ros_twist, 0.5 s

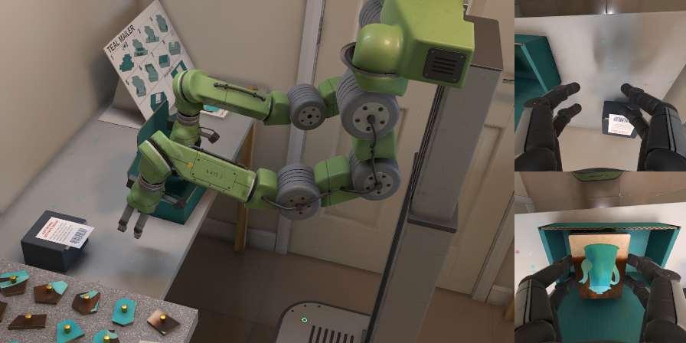R 540 1 101, 10 -1 -99, 3 100 -1, 71, tips 19 -43 146, 18 44 147, -18 43 147, -18 -44 147. L 551 269 124, 31 -15 -94, 5 99 -14, 59, tips 19 37 147, 18 -38 147, -18 -37 147, -18 38 146. Base. Camera 62 1290 1135, 16 -78 -61, -96 -26 7

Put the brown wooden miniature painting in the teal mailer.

right_twist: {linear: {x: 0.005, y: 0.026, z: 0.000}, angular: {x: 0.00, y: 0.01, z: -0.03}}
right_gripper: {position: 0.056}
right_thumb: {thumb_x: 0.000, thumb_y: 0.000, thumb_z: 0.000}
right_index: {index_x: 0.000, index_y: 0.000, index_z: 0.000}
right_middle: {middle_x: 0.000, middle_y: 0.000, middle_z: 0.000}
right_ring: {ring_x: 0.000, ring_y: 0.000, ring_z: 0.000}
left_twist: {linear: {x: -0.001, y: 0.000, z: 0.000}, angular: {x: 0.00, y: 0.00, z: 0.00}}
left_gripper: {position: 0.059}
left_thumb: {thumb_x: 0.000, thumb_y: 0.000, thumb_z: 0.000}
left_index: {index_x: 0.000, index_y: 0.000, index_z: 0.000}
left_middle: {middle_x: 0.000, middle_y: 0.000, middle_z: 0.000}
left_ring: {ring_x: 0.000, ring_y: 0.000, ring_z: 0.000}
cmd_vel: {linear: {x: 0.000, y: 0.000}, angular: {z: 0.000}}
